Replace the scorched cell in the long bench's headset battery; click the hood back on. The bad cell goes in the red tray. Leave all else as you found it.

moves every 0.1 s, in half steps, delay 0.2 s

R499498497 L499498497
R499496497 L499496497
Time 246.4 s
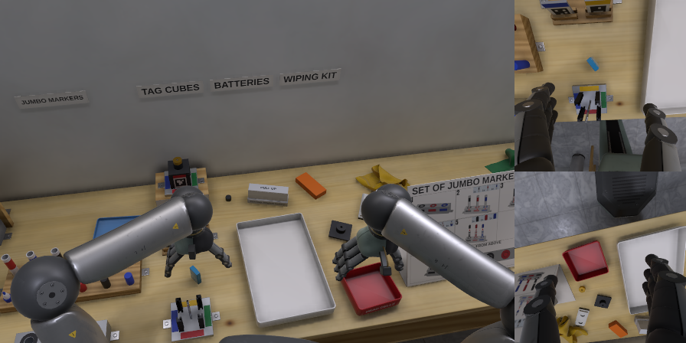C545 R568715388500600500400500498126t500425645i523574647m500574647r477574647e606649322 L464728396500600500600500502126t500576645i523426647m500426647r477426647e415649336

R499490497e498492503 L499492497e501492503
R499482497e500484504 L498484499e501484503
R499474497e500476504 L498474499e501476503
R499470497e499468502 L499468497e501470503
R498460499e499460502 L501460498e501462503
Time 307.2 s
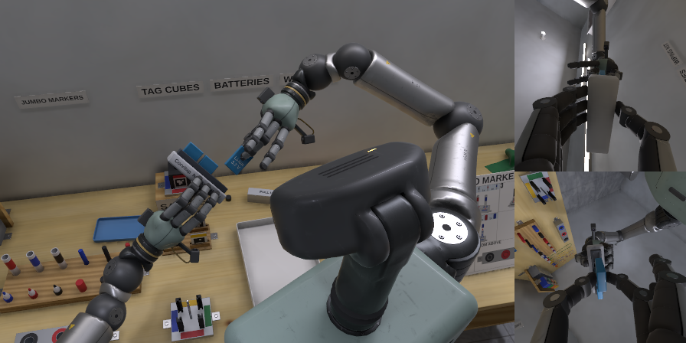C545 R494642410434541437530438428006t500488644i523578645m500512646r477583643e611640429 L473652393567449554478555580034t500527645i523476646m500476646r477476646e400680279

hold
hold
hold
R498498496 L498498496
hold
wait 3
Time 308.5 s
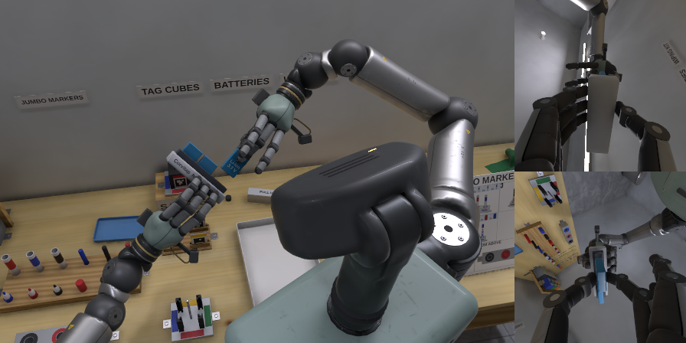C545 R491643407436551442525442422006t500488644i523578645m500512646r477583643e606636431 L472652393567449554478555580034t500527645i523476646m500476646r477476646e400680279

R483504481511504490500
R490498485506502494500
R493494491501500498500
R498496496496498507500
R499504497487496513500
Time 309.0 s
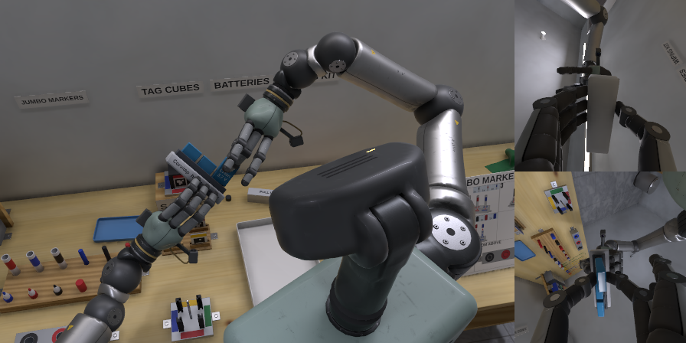C545 R487644404440560447519447417006t500488644i523578645m500512646r477583643e599632432 L472652392567449554478555580034t500527645i523476646m500476646r477476646e400680279

R499516497482494519500
R498524499478492522500
R499516497485494514500
R499506497
R500498496499500502500
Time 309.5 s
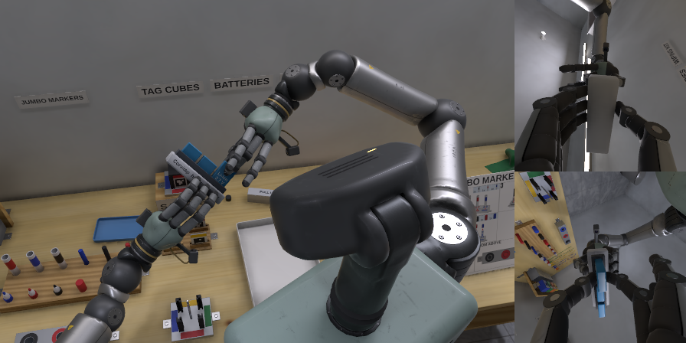C545 R486648404435543437531439427006t500488644i523578645m500512646r477583643e604642431 L472652393567449554478555580034t500527645i523476646m500476646r477476646e400680279

hold
hold
R493506491e495496501
R486512485
R484512484
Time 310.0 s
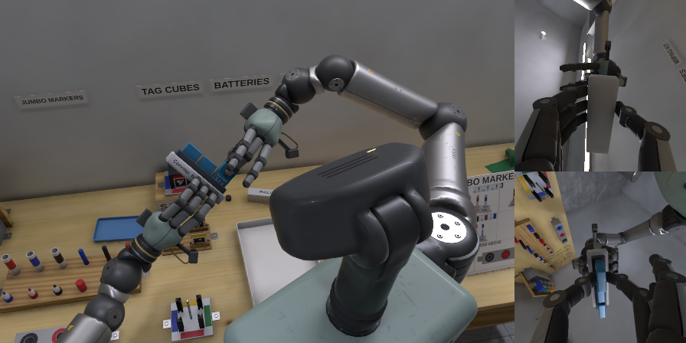C545 R485648403435542437531439427006t500488644i523578645m500512646r477583643e605642431 L472652393567449554478555580034t500527645i523476646m500476646r477476646e400680279

R489508487
R494504490
R498502492
R497502494
R499502495
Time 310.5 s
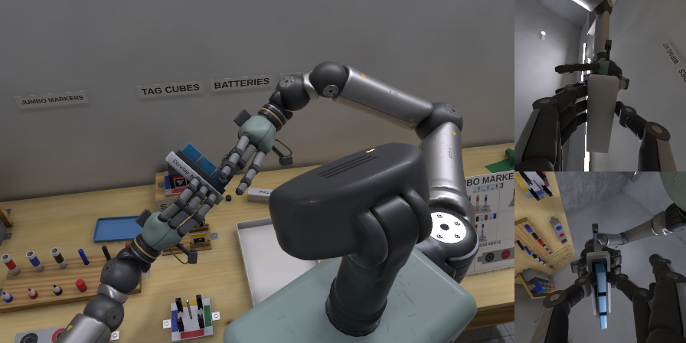C545 R482650401435542437531439427006t500488644i523578645m500512646r477583643e603643432 L472652392567449554478555580033t500527644i523476646m500476646r477476646e400680278

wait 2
Rt500514494i500499500m500469483r500498501
Rt500501502i500498500m500489497r500497501
Rt500470508i500497500m500517505r500494502
Rt500448504i500497501m500544505r500493502
Rt500448501m500549503r500495502
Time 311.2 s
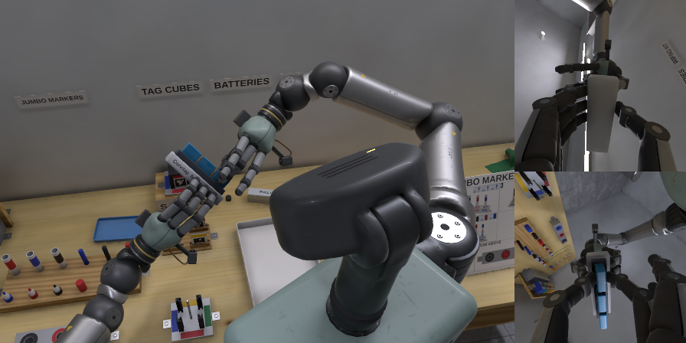C545 R482651401435542437531439427012t500484647i523576646m500514647r477579645e603643432 L472653392567449554477555580033t500527644i523476646m500476646r477476646e400680278

Rt500460495m500544496
Rt500477495m500525495
Rt500486495m500515495
Rt500492497m500507498
R516486512t500499498i500496500m500499499r500496500
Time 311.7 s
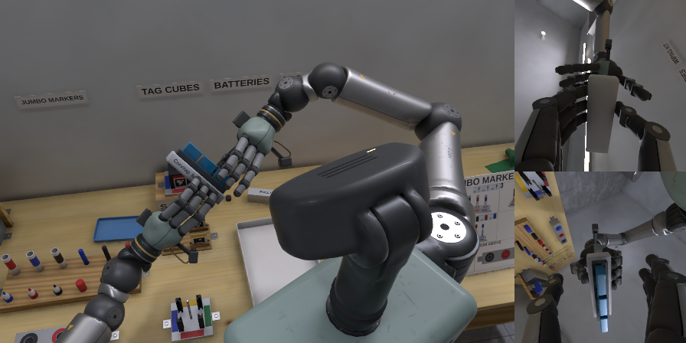C545 R482651401435542437531439427124t500429647i523574646m500571648r477574647e602643432 L472652393567449554478555580033t500527644i523476646m500476646r477476646e400680279

R546466536t500504499i500492500m500493500r500493500
R555468560501502498500t500508499i500490500m500490500r500490500
R541492576500504496500t500510500i500490500m500490500r500490500
R514526578501508491500t500509500i500490500m500490500r500490500
R488558572503510488500t500508500i500489500m500490500r500490500
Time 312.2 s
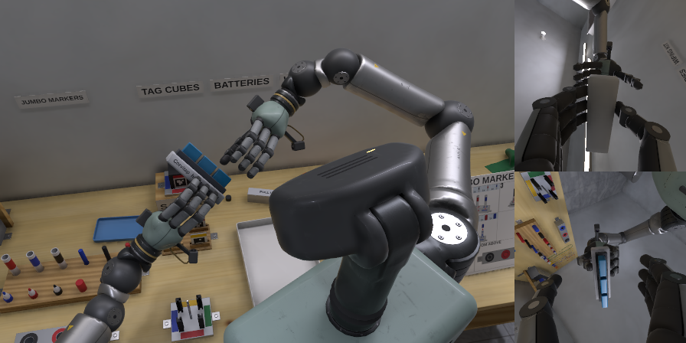C545 R491647412435543438529439426111t500434645i523563647m500563647r477563647e608640430 L473652392567449554478555580033t500527644i523476646m500476646r477476646e400680279

R473578558506510485500t500506500i500489500m500490500r500489500
R472584551506510485500t500506499i500489500m500490499r500489499
R479586548507510483500t500507499i500489500m500490500r500489500
R487588546509508485500t500508499i500488500m500489500r500489500
R492590544510508483500t500508500i500489500m500489500r500489500e467498508
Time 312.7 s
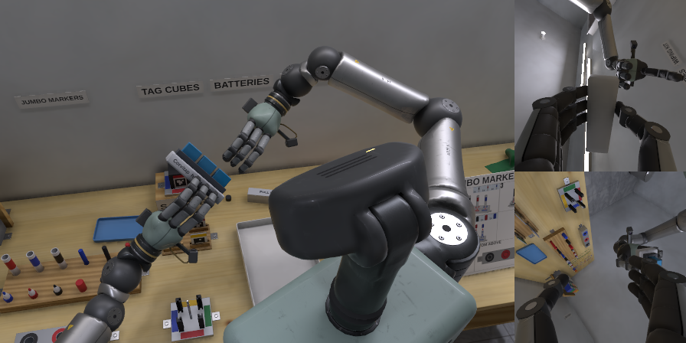C545 R486668430436554446514439422085t500444645i523547647m500548647r477547646e600641433 L472652393567449554478555580033t500527644i523476646m500476646r477476646e400680279

R498594547511508481500t500509500i500495500m500495500r500495500
R504590549513506482500t500510500i500496500m500495500r500495500
R509590545514504480500t500510500i500498500
R517590545515504479500t500499500i500499500m500499500r500499500
R524586547515504479500t500505499i500495499m500495499r500495499
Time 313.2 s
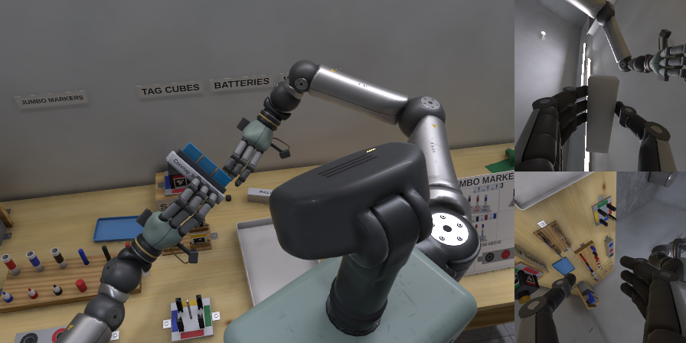C545 R487693443444569455500446416063t500456645i523537647m500537647r477537647e592641435 L472652393567449554478555580033t500527644i523476646m500476646r477476646e400680279

R533582550518504478500t500501500i500499500m500499500r500499500
R542576555520502474500t500505500
R550562557522500474500t500505500i500499500m500499500r500499500e468480502
R558548560525498473500t500513498i500494499m500494499r500494499e474466501
R567538560526496471500t500502500i500501500m500501500r500501500e472468500
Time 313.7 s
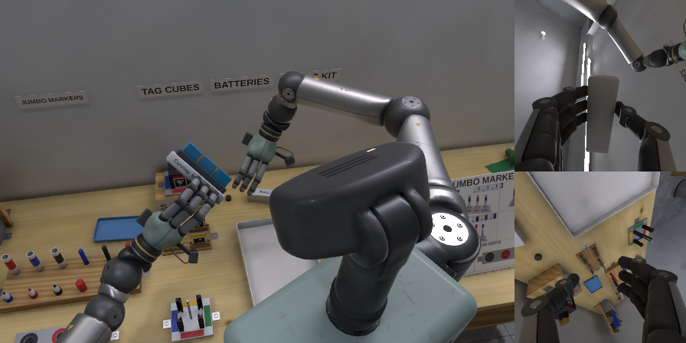C545 R497715458460586468488461409057t500460645i523535647m500535647r477535647e584640436 L472652393567449554478555580033t500527644i523476646m500476646r477476646e400680279

R569538560525496470500m500502500e468470500
R567544556521496473500e465482500
R560552552518498473500e462496501
R553556543514498476500
R542552534511498481500 Lm500519494r500519494
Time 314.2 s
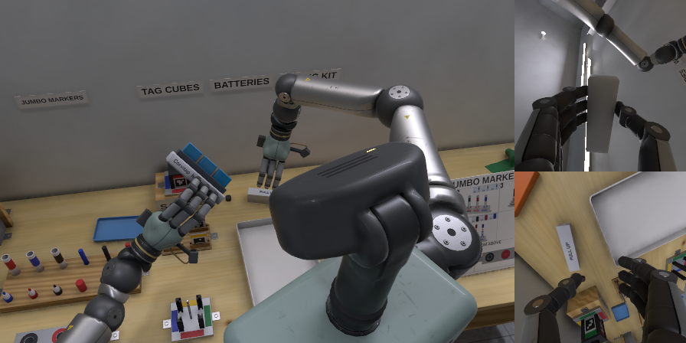C545 R516728475485598486485484403054t500463645i523535647m500535646r477536647e578634436 L472652393567449554478555580033t500527644i523476646m500476646r477476646e400680279

R533542527509498485500
R525532517507500488500
R517520510505500491500
R508508502
hold
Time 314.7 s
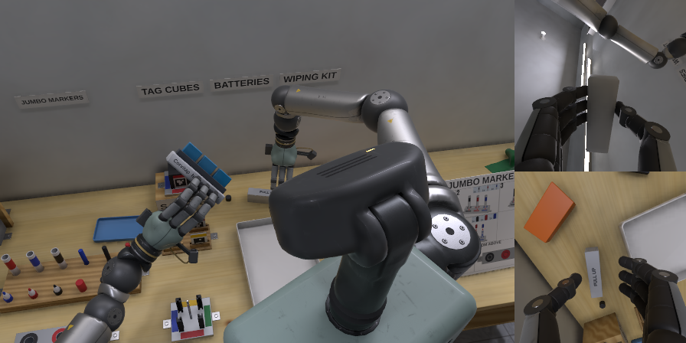C545 R525739482499600493484493402055t500463645i523535647m500536646r477536647e572638436 L472652393567449554478555580034t500527644i523476646m500476646r477476646e400680279

hold
R482524503t500502500i500498500m500498500r500498500
R465552512t500505500i500495500m500495500r500495500
R461564512
R466562510t500505500i500495500m500495500r500495500
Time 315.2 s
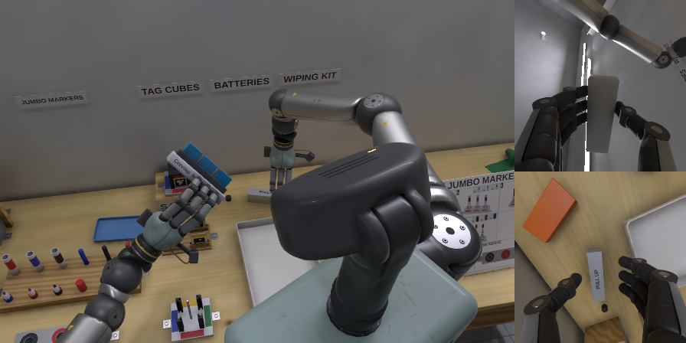C545 R521744483500600493484493401052t500464645i523534647m500534646r477534647e565642436 L473652392567449554478555580034t500527644i523476646m500476646r477476646e400680279

R479556504t500505500i500495500m500495500r500495500
R493548500501500503500t500505500i500495500m500495500r500495500
R501538498t500505500i500495500m500495500r500495500
R503526499t500505500i500495500m500495500r500495500
R502514497t500505500i500495500m500495500r500495500
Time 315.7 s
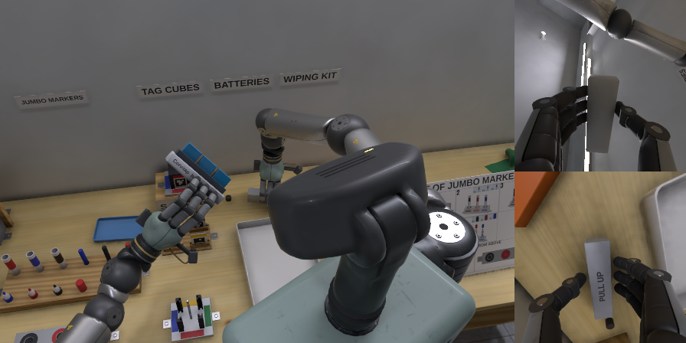C545 R516759486499600493485493401038t500471645i523527647m500527646r477527647e554654433 L472652392567449554478555580034t500527644i523476646m500476646r477476646e400680279

R500504496t500505500i500495500m500495500r500495500
Rt500505500i500495500m500495500r500495500
Rt500501500i500495500m500495500r500495500
Rt500507498i500497499m500497499r500497499
Rt500521492i500491497m500491497r500491497
Rt500534483i500485494m500485494r500485494
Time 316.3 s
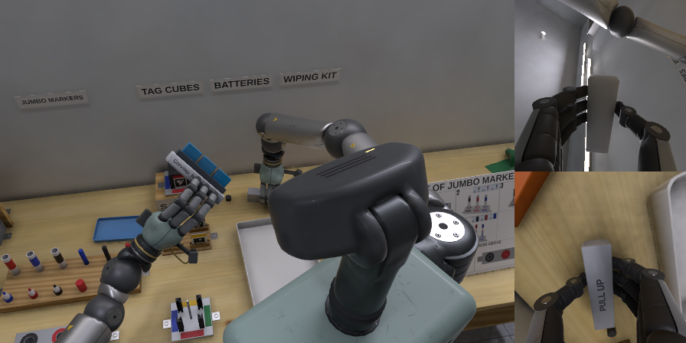C545 R516761486499600493485493401028t500475646i523520647m500521647r477521647e553655433 L472652392567449554478555580034t500527644i523476646m500476646r477476646e400680279

Rt500536481i500482493m500482493r500482493
Ri500481493m500481493r500481493
hold
R502496497
hold
R504496498
hold
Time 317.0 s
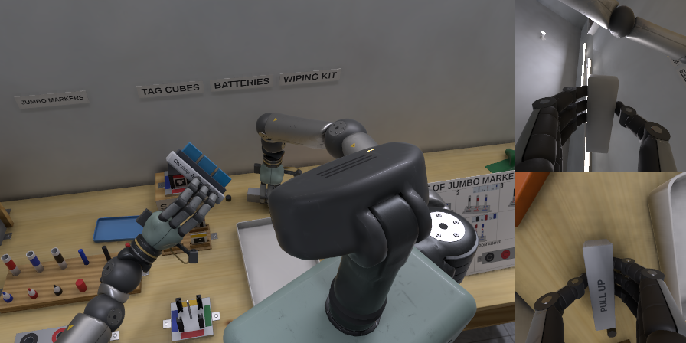C545 R516761486499600493485493401025t500478644i523520646m500520646r477521646e553655433 L472652393567449554478555580034t500527644i523476646m500476646r477476646e400680279

hold
hold
R500482496
R500464496
R501442494
R497428489498500503500
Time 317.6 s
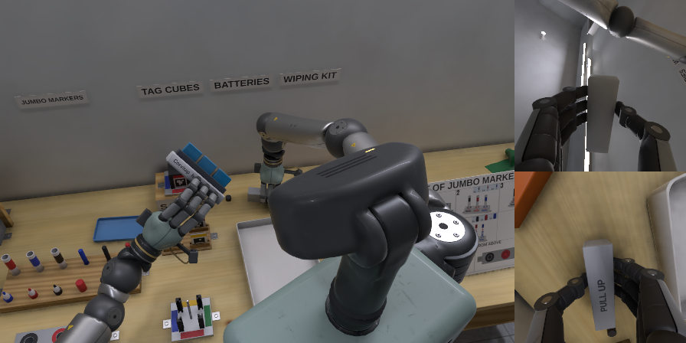C545 R516759486499600493485493401025t500478644i523520646m500520646r477521646e555653434 L472652393567449554478555580034t500527644i523476646m500476646r477476646e400680279

R485416477492500509500
R476412465489500514500
R468414456487500518500
R466416452483500520500
R465416449482500522500e536466503
